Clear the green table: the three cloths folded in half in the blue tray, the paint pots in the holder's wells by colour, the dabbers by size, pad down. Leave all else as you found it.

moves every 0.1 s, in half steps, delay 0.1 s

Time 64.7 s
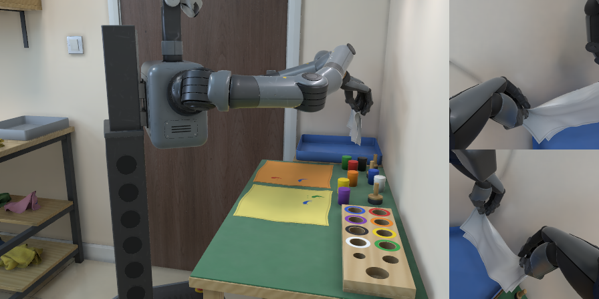C515 R623564625519598512596479519000t517546620i525558624m506558624r487553621e560534530 L634563667520598509402521498000t514455620i524443624m506442624r487447621e516548672

R522522534 L524524535
R517532525 L521530522
R514534513 L517534512
R508534506 L512532503
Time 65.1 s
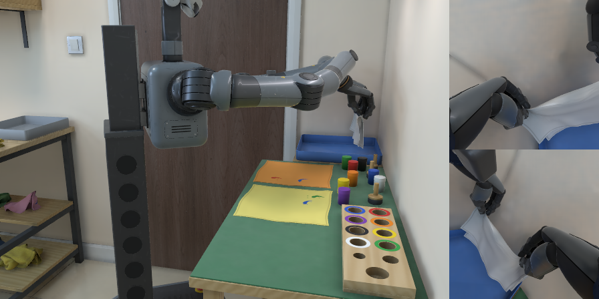C515 R628568633519598512596479519000t517546620i525558624m506558624r487553621e560535540 L640568675521597509402521499000t514455620i524443624m506442624r487447621e519545668

R504532500e498520504 L506528501
R504528500e498518504 L504526500
R504520500e499512506 L504520502
R503516499500502500500 L502516501
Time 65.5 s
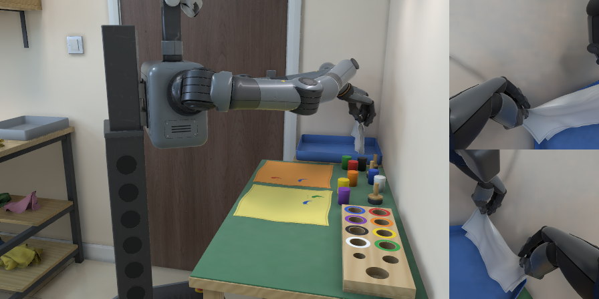C515 R630576634519597512596479519000t517546620i525558624m506558624r487553621e559538541 L642575675521597509402521499000t514455620i524443624m506442624r487447621e520546665

R500512500 L503510499
R500506500 L501506498
R500502500 L501502498
hold
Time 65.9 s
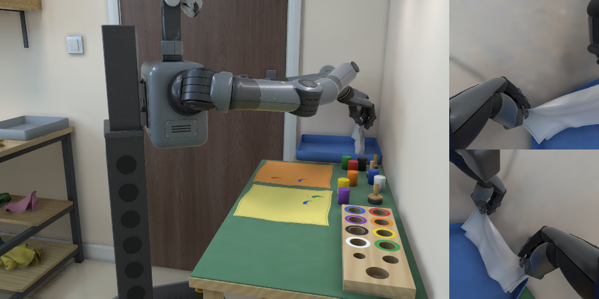C515 R630578634519597512596479518000t517546620i525558624m506558624r487553621e559540541 L643577675521597509402521499000t514455620i524443624m506442624r487447621e520547664

hold
hold
hold
hold
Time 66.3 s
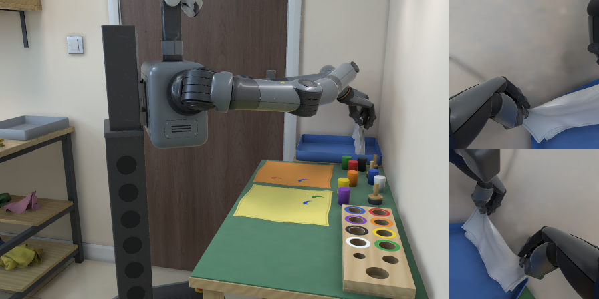C515 R630578634519597512596479518000t517546620i525558624m506558624r487553621e559540541 L643577675521597509402521499000t514455620i524443624m506442624r487447621e520547664

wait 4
R498500499 L497500501
R496502500 L495502502
R490506502 L490506502
R488510503 L486510502
R485514504 L482512505
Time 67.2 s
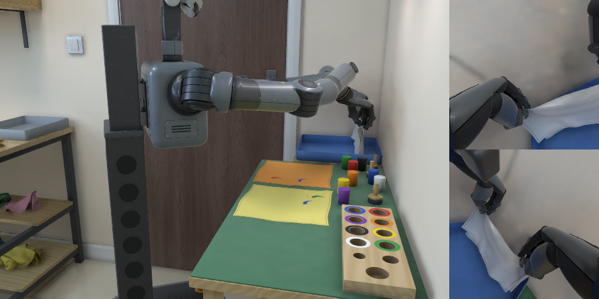C515 R629579634519597512596479518000t517546620i525558624m506558624r487553621e559540541 L642578676521597509402521499000t514455620i524443624m506442624r487447621e519548666

R480516504 L480514506
R478516505 L478516505
R479516504 L477516507e477516527
R480518504 L478518505499500502500
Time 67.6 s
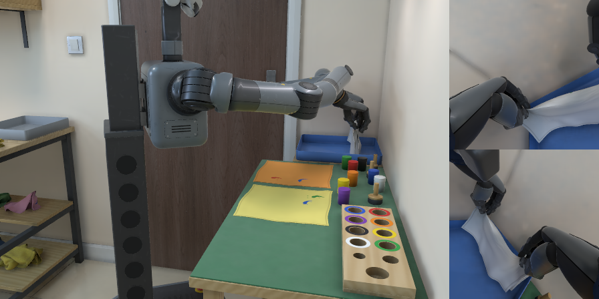C515 R625582635519597512596479518000t517546620i525558624m506558624r487553621e559542540 L638581677521597509402521499000t514455620i524443624m506442624r487447621e515553671

R480520504 L478520505
R480520506 L479520504
R480520504 L480520504
R480520504 L480520504
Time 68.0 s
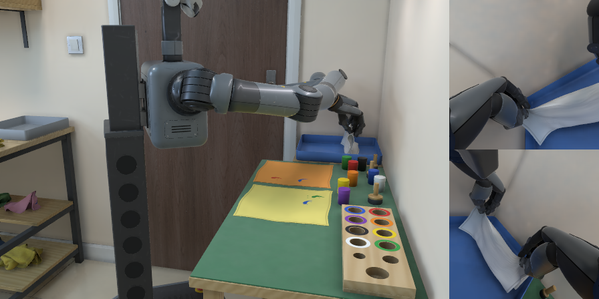C515 R621586636519597512596479518000t517546620i525558624m506558624r487553621e558543540 L633584678520597509402521499000t514455620i524443624m506442624r487447621e510556675

R480520504 L480520506
R480518504 L480520504
R480518504 L480520504
R480520504 L480520506
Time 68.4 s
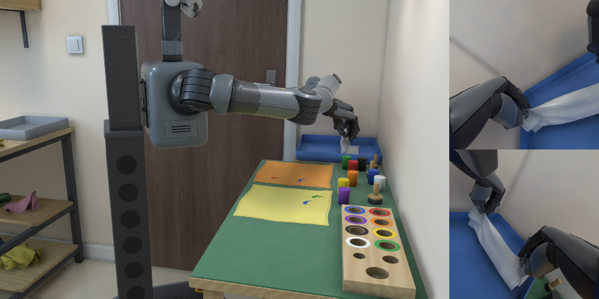C515 R617591637519597512596479518000t517546620i525558624m506558624r487553621e558545540 L629589679520597509402521499000t514455620i524443624m506442624r487447621e506560678

R480520506 L480520504
R480520504e500498500 L479520504
R480520504e501494503 L479520504
R480518504e500498504 L480520506
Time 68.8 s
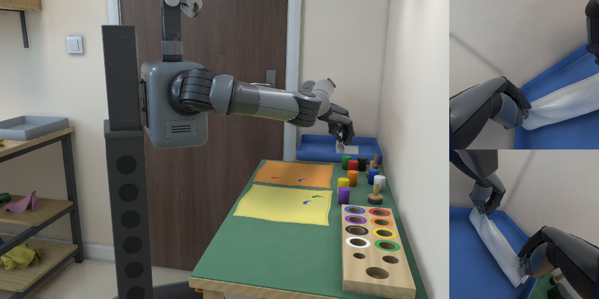C515 R612595638519597512596479518000t517546620i525558624m506558624r487553621e558547540 L624594680520597509402521499000t514455620i524443624m506442624r487447621e502564681

R480518506 L480520506
R480518504 L479518504
R479516504 L478518505
R480514504 L480514506
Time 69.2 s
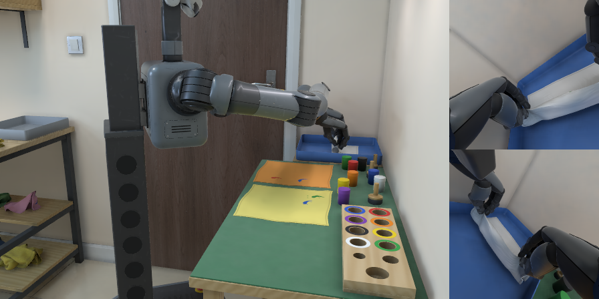C515 R609599639519597512596479518000t517546620i525558624m506558624r487553621e558547540 L620598681520598509402520499000t514455620i524443624m506442624r487447621e497566683

R482514505e500496504 L480512504
R485512504e501490507 L483512503
R486508502e502486501 L486510502
R488504501 L488508503
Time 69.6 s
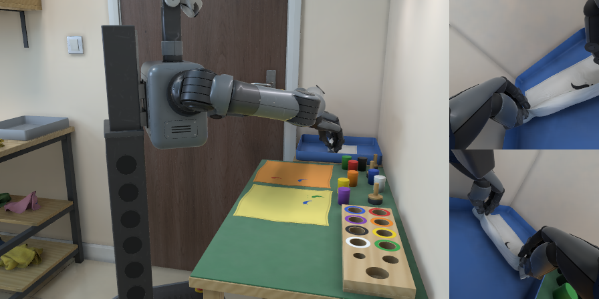C515 R604603640519597512596479518000t517546620i525558624m506558624r487553621e558547541 L616601682520597509402521499000t514455620i524443624m506442624r487447621e493569685

R493504501 L490506502
R495504502 L493502501
R496504500 L496502500
L497502501
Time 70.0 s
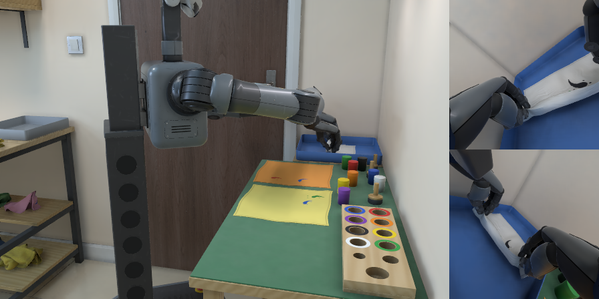C515 R602604641519597512596479518000t517546620i525558624m506558624r487553621e558546542 L614603683520597509402521499000t514455620i524443624m506442624r487447621e491569686

hold
hold
hold
R499498502499500502500t505525486i498479491m500490496r500501500 Lt507472484i498520491m500512495
R497498501t502511496i499488496m500495498r500504500 L497498501501500503500t505486494i499511495m500506497r500497500
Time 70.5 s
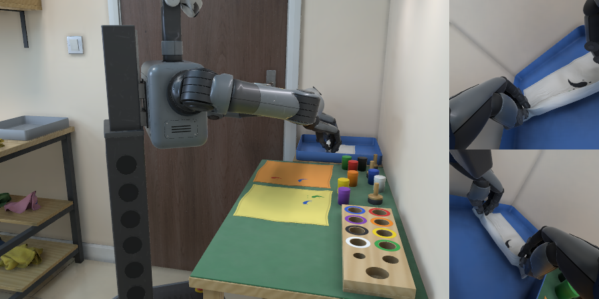C515 R602604641519598512596479518000t517546620i525558624m506558624r487553621e558546542 L613603683520598509402520499000t514455620i524443624m506442624r487447621e490569686

R496498500500500504500t501492502i500500499m500502500r499508500 L496498500500500504500t503506502i500499500m500499500r499492500
R496498500500500504500t500487503i500502500 L496498500500500504500t502511503i500497501m500499500r499493500
R497498501500500504500t500480503i501508500m500508500r499509500 L497498501500500504500t503518503i501491501m500493500r499491500
R497498501498500504500t500489503i500505501m500504501r500503500 L497498501t501510502i500496501m500497501r500497500
